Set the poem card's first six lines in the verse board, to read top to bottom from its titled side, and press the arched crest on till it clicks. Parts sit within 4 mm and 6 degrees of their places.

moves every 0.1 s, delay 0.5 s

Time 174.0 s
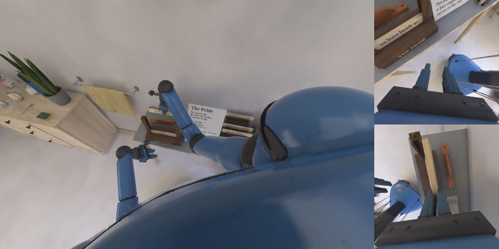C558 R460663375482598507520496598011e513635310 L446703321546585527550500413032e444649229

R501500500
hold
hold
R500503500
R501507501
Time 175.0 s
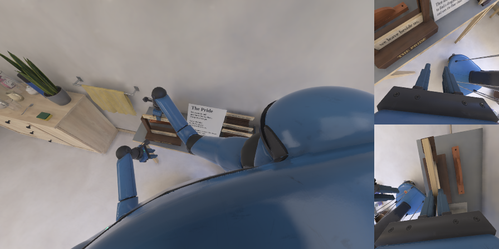C558 R454671372481598503519500598011e512635309 L446703321546585527550500413032e444649229

R500542500
R500545500
R501544500
R501542500
R500539500
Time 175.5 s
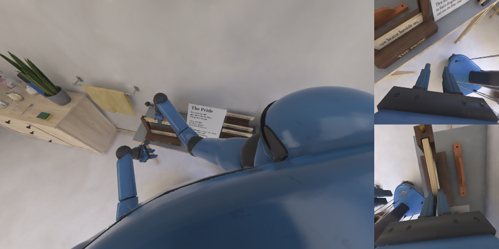C558 R454685372481598504519500598011e514637307 L446703321546585527550500413032e444649229

R500531500
R500521500
R500511500
R500505500500500500517
hold
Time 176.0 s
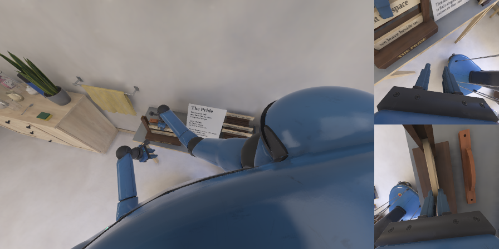C558 R454709372481598504519500598011e513636307 L446703321546585527550500413032e444649229

hold
hold
hold
hold
hold
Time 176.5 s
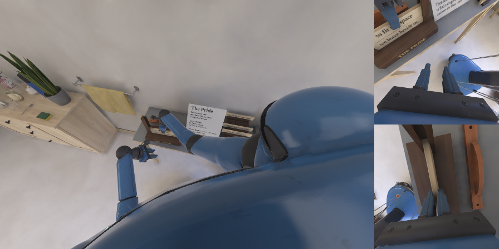C558 R454715372481598504519500598011e512635309 L446703321546585527550500413032e444649229

hold
R500493499
R501485499
R502475499
R503466499
R508457497501500500500
R515452494
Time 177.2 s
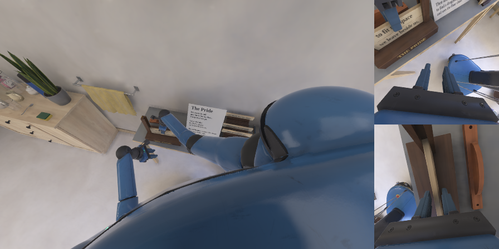C558 R454715372481598504519500598028e512635308 L446703321546585527550500413032e444649229

R521452492501500501500
R525454491502500502500
R530457489502500501500
R533461487502500501500
R539468486501500502500
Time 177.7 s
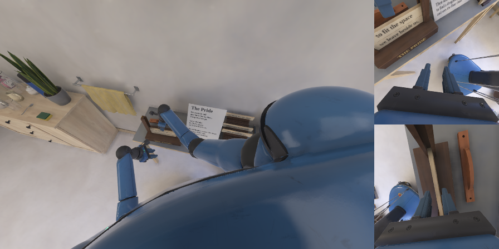C558 R457697371481598505519498598028e517639303 L446703321546585527550500413032e444649229

R544476485501500502500
R547487484
R550498483500500501500
R551507484
R550512484499500500500
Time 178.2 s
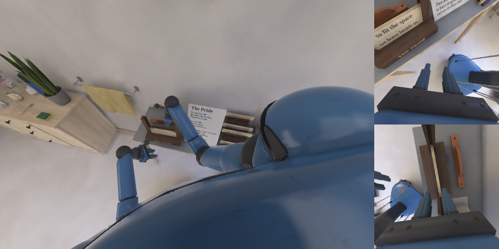C558 R472673365477597510519495598028e527645295 L446703321546585527550500413032e444649229

R549516483498499500500
R549518483497499499500
R549518484497499499500
R548519484498498499500
R548520484498499499500
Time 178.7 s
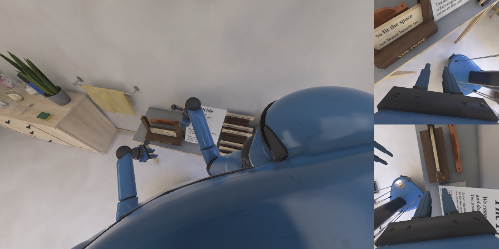C558 R499670356474596511519494598028e539649281 L446703321546585527550500413032e444649229

R548521484498500498500
R548522484498500498500
R547523484498500498500
R546525485
R546526486499501498500
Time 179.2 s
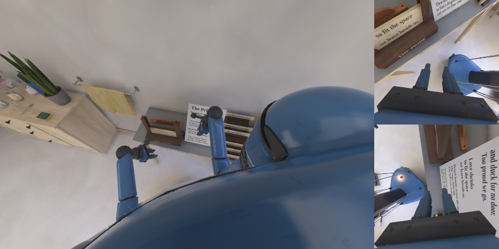C558 R525680347474596506517498599028e543650267 L446703321546585527550500413032e444649229

R546527485
R546528485500502498500
R546528485500502497500
R545528485500502497500
R544527486500502498500
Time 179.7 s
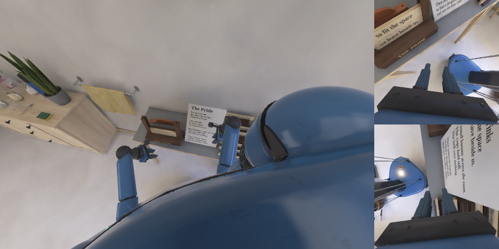C558 R551692338476597503517501599028e540650262 L446703321546585527550500413032e444649229

R542525487500502498500
R533520489500502498500
R524515493500501498500
R515509496
R507504498
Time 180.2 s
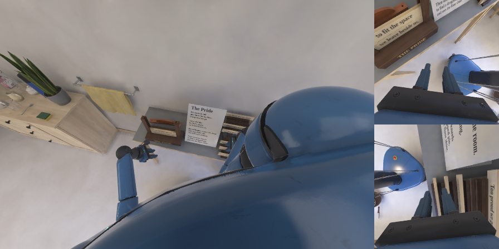C558 R575707330478597504520501598028e539650265 L446703321546585527550500413032e444649229

hold
R501500500
hold
hold
R500505499
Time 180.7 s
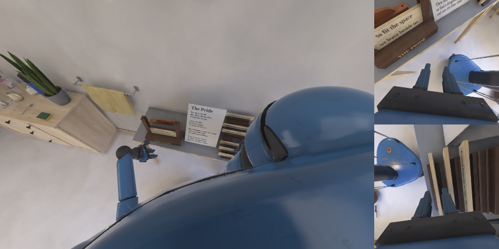C558 R589716325480598505522500597028e542650269 L446703321546585527550500413032e444649229

R499510499
R499518499
R500524499500501499500
R500523499
R500520500
R500517500500500500500
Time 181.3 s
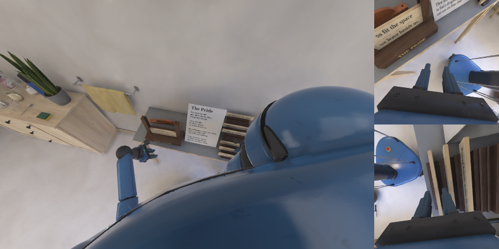C558 R589717325480598505522500597028e542650269 L446703321546585527550500413032e444649229

R500514499500500500472
R500508500
R500505500
hold
hold
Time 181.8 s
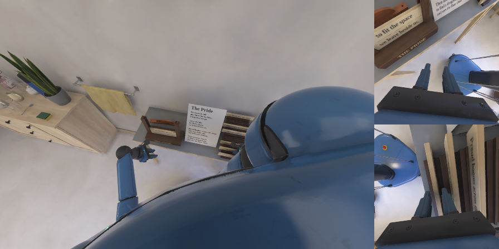C558 R589729325481598504523500597028e544650270 L446703321546585527550500413032e444649229

hold
hold
hold
hold
hold
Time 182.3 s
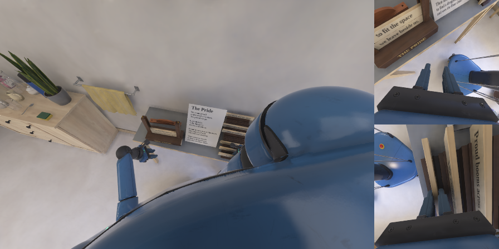C558 R589732325481598505523499597011e545650271 L447703321546585527550500413032e444649230

R500496499
R499488499
R492476503
R482468506
R470467510499499501500
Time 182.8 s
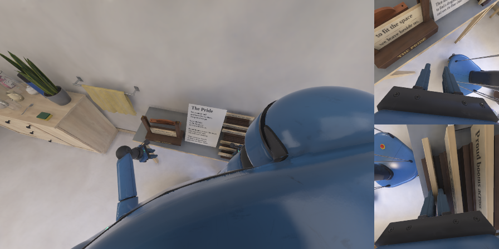C558 R589732325481598505523500597011e545650271 L447703321546585527550500413032e444649230

R460469514
R455472516499499501500
R453474516499499502500
R453474516
R452475515
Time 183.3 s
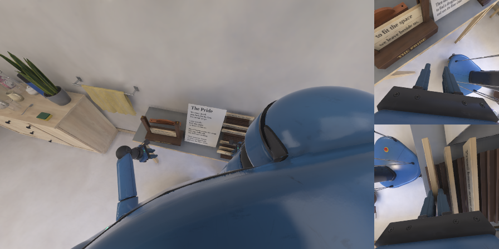C558 R581719328481598504523501597011e540650266 L446703321546585527550500413032e444649229

R451475514
R450476513
R450476513
R450476513501501502500
R450477513
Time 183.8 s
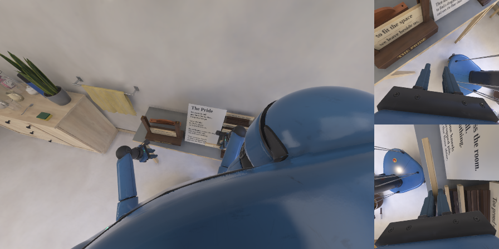C558 R556704336480598502522502598011e539650260 L446703321546585527550500413032e444649229

R450478512
R449477512501501501500
R449477512
R449478513501501501500
R449478514
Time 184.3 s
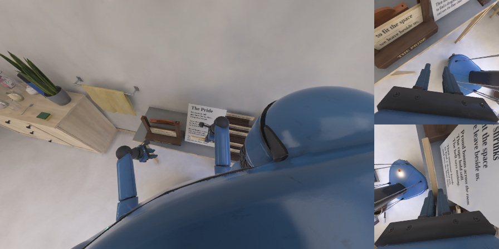C558 R529692343480598503523502597011e543650263 L446703321546585527550500413032e444649229

R449478515
R450479516501500500500
R450480517
R451481518
R451482520500500500500
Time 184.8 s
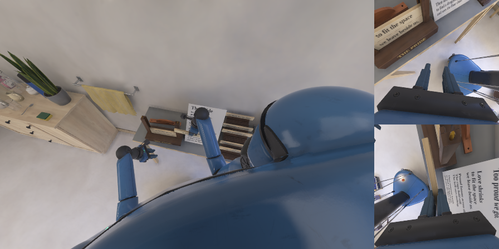C558 R502680350479598505524500597011e540650277 L446703321546585527550500413032e444649229

R452484522500499500500
R453488525500498500500
R457493525499497500500
R468500520500497500500
R480506513500497500500
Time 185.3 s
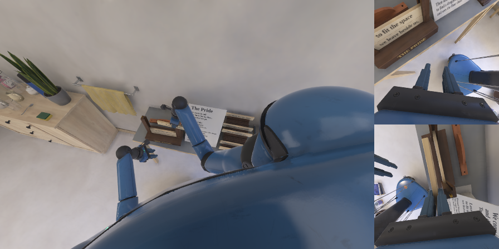C558 R474670360480598506524499597011e526644295 L446703321546585527550500413032e444649229

R491508506
R498506502
hold
hold
hold
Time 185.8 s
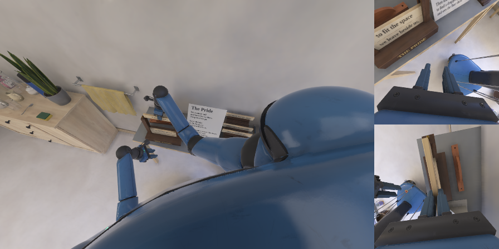C558 R455668371481598503519501598011e512635309 L447703321546585527550500413032e444649229

hold
R501504499
R502508499501500500500
R501510499
R501513499
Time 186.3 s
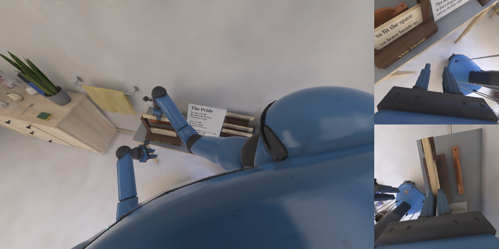C558 R454669372481598503519500598011e512635309 L446703321546585527550500413032e444649229

R500520499
R500528500
R500537500
R500543500
R500544500
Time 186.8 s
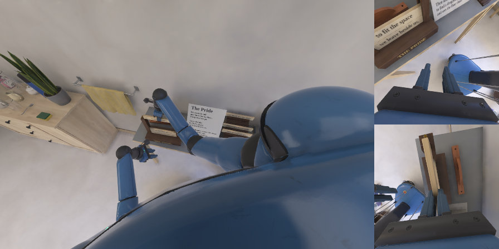C558 R454674372481598504519500598011e513636308 L446703321546585527550500413032e444649229

R501542500
R501533500
R500522500
R500512500
R500507500500500500517
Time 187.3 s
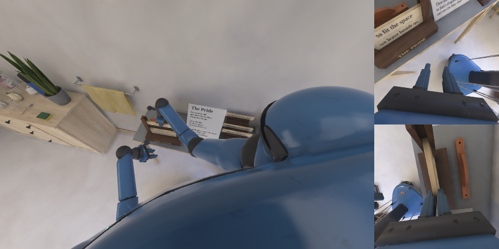C558 R454695372481598504519500598011e514637306 L446703321546585527550500413032e444649229

hold
hold
hold
hold
hold
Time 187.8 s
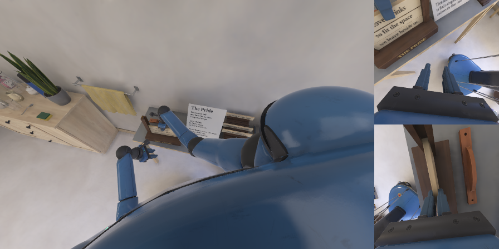C558 R454707372481598504519500598011e514637307 L446703321546585527550500413032e444649229

hold
hold
hold
R500493499
R500485500
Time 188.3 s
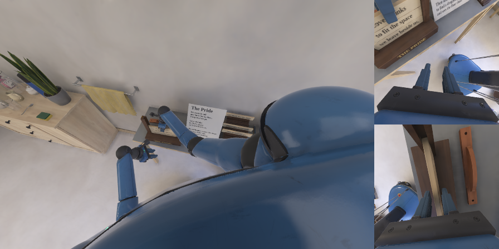C558 R454707372481598504519500598028e514637307 L446703321546585527550500413032e444649229

R502474499
R506465498
R515458497501501500500
R523454495501502500500
R531457493501503501500
R537462493501503501500
R543468492502503501500
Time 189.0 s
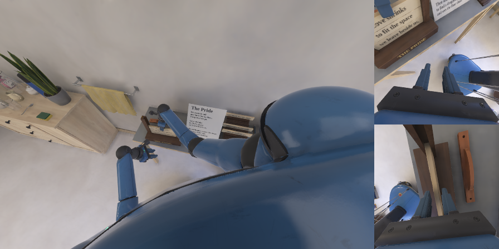C558 R455698371481598504519500598028e515638305 L446703321546585527550500413032e444649229

R547474492502503501500
R551483492502502500500
R553490492501502500500
R554497492501502500500
R554504493
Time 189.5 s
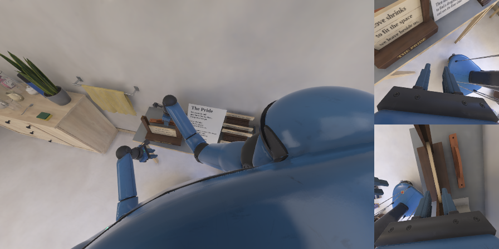C558 R470675368479597508523497597028e525643298 L446703321546585527550500413032e444649229

R555509493500501499500
R554511493
R554512493
R554513493
R554513493
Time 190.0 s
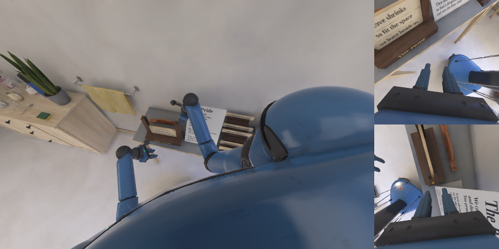C558 R498669364478597513527494596028e537648288 L446703321546585527550500413032e444649229

R554513494
R554513495499500499500
R554514496498500498500
R554515498498499498500
R554516501
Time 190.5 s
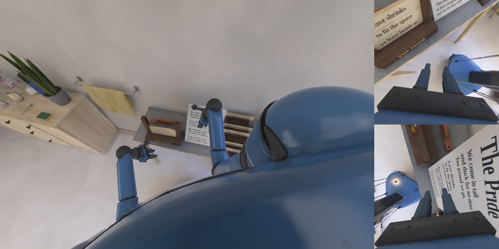C558 R528675360478597513528494596028e543650278 L446703321546585527550500413032e444649229

R553517503499499499500
R553518506498499499500
R551519509498498499500
R550520513498498498500
R548521515
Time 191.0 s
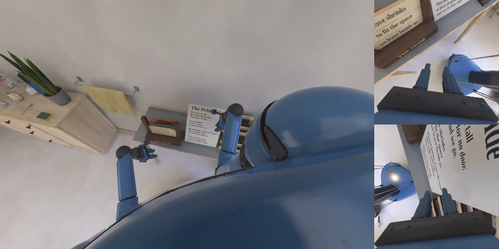C558 R557682358479597510527496596028e547649280 L446703321546585527550500413032e444649229

R544520516499499499500
R535516513499499499500
R526512510499499499500
R516507506
R508503503
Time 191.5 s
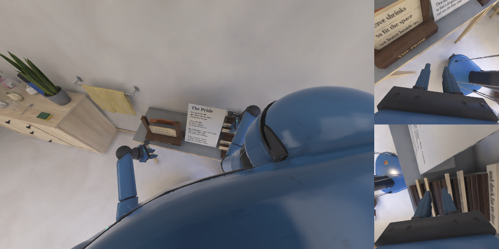C558 R584693362480598507524499597028e557646292 L446703321546585527550500413032e444649229

hold
hold
hold
hold
R500507500
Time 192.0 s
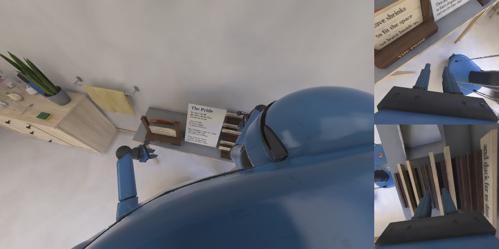C558 R599700368480598504523500597028e564642300 L446703321546585527550500413032e444649229

R500515499
R499523499
R499528500500500499500
R500527500
R500521500500500500472
R500513500
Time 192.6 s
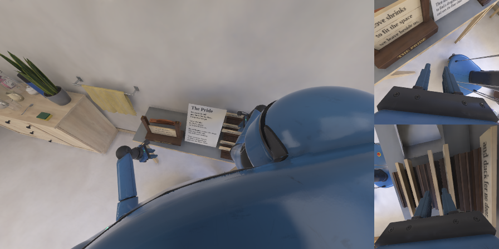C558 R599702368480598505523500597028e565642300 L446703321546585527550500413032e444649229

R500507499
R500505498
hold
hold
hold
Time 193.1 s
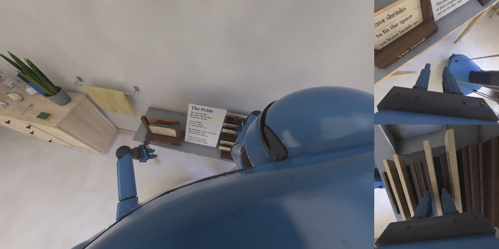C558 R599715368481598504523500597027e565641301 L446703321546585527550500413032e444649229

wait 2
R500496499
R500489498500499500500
R499480496500496500500
R498476491500492500500
R495476485500487500500
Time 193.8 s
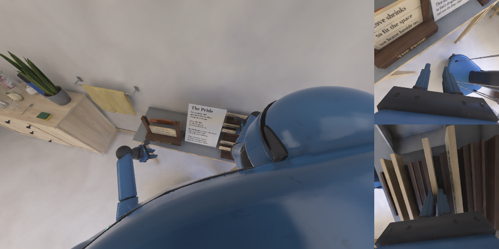C558 R599716368481598505523500597011e566641302 L446703321546585527550500413032e444649230

R491479481499483500500
R484479480500483500500
R475478480500484500500
R464478486501490500500
R454479494501498500500
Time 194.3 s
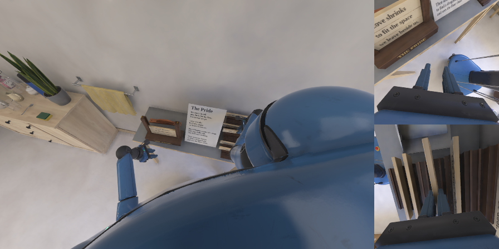C558 R598706364481598503511500599011e563643297 L446703321546585527550500413032e444649229

R450481500501503500500
R449483504502506501500
R449484508502507501500
R449485510501507501500
R450486511501508501500
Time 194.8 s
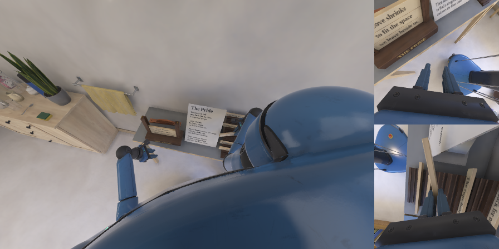C558 R582694356482598500490498599011e553648287 L446703321546585527550500413032e444649229

R450487512501508501500
R449487513501507501500
R449487514501506501500
R448487513501506501500
R448487512501506501500
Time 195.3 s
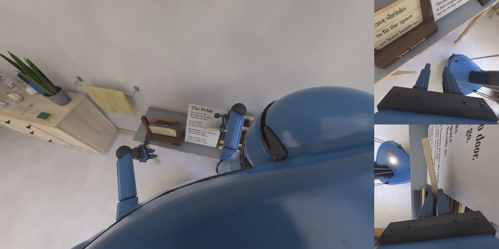C558 R555686360482598505502496600011e546649282 L446703321546585527550500413032e444649229

R449487512500505501500
R449488512500504501500
R448487511500504501500
R448487509
R448487507499501501500
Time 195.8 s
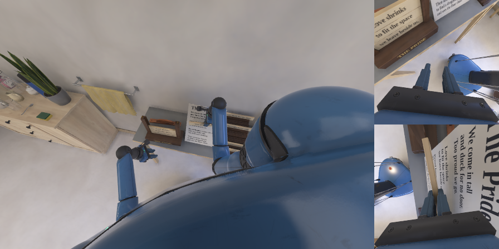C558 R527679366483598508514494599011e542648287 L446703321546585527550500413032e444649229

R448487506
R448487504
R448488502499500500500
R448490500498500501500
R448492499
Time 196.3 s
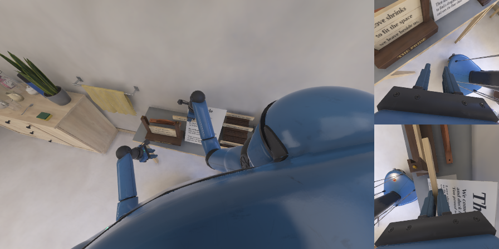C558 R499672372483598508519495598011e533645297 L446703321546585527550500413032e444649229

R449496497498499501500
R453499496498499501500
R466504496499500502500
R479508497
R491508499
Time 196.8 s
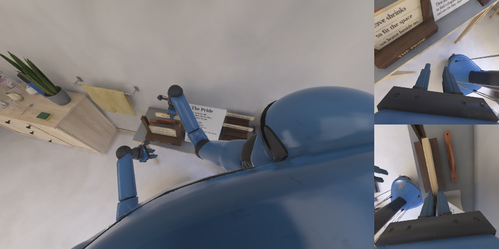C558 R470666373482598506519497598011e520639306 L446703321546585527550500413032e444649229

R498505500
R501502500
hold
hold
hold
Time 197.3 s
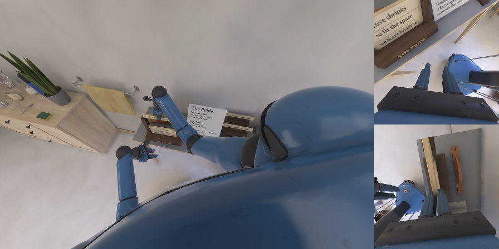C558 R454669371481598504519500598011e512635309 L446703321546585527550500413032e444649229

R501504500
R502508500
R502511500
R501514500
R500522500
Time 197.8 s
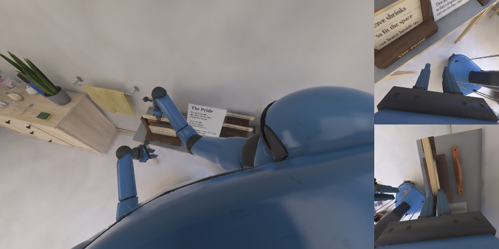C558 R454670371481598504519500598011e512635309 L446703321546585527550500413032e444649229

R500531500
R500538500
R500541500
R500534500
R500524499
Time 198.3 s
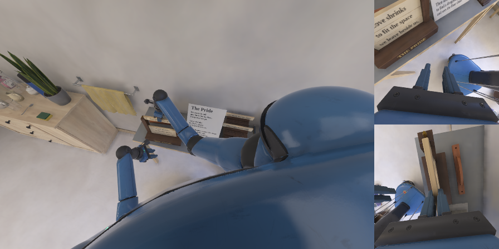C558 R454678372481598504519500598011e513636307 L446703321546585527550500413032e444649229

R500513499
R501507499500500500517
hold
hold
R500501500
